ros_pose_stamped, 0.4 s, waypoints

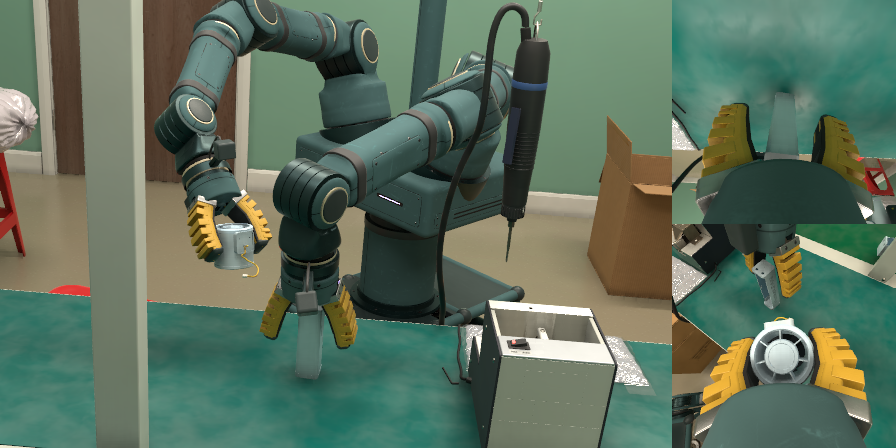R 668 269 127, 9 75 -65, 100 -6 6, 52. L 669 426 68, -12 -8 -99, 61 -79 -1, 65. Camera 1327 1143 615, -64 -67 -38, -74 67 7
right_pose: {position: {x: 0.6685, y: 0.2689, z: 0.1270}, orientation: {x: -0.655, y: -0.631, z: -0.322, w: 0.263}}
right_gripper: {position: 0.0518}
left_pose: {position: {x: 0.6688, y: 0.4259, z: 0.0683}, orientation: {x: 0.943, y: 0.324, z: -0.071, w: 0.017}}
left_gripper: {position: 0.0650}

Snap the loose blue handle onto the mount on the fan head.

right_pose: {position: {x: 0.6685, y: 0.2688, z: 0.1271}, orientation: {x: -0.655, y: -0.631, z: -0.322, w: 0.263}}
right_gripper: {position: 0.0426}
left_pose: {position: {x: 0.6689, y: 0.4261, z: 0.0874}, orientation: {x: 0.945, y: 0.324, z: -0.043, w: 0.008}}
left_gripper: {position: 0.0639}
